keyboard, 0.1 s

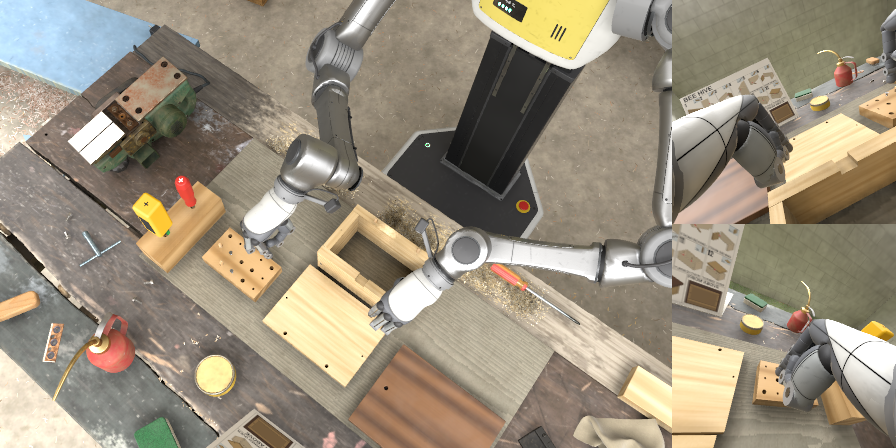R -116 1125 423, -2 98 -21, -83 -14 -54, 0, tips 23 48 87, 19 52 135, 7 47 80, -11 43 72. L 96 1131 300, -40 92 -7, 62 32 71, 0, tips 22 -48 87, 19 -51 134, 6 -47 81, -11 -43 72. Base. Camera 2055, 2 92 40, 100 -2 0

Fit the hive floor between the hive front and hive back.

R> a2 f7 s17 k2 e4 L> a5 f6 s23 i1 q1 j1
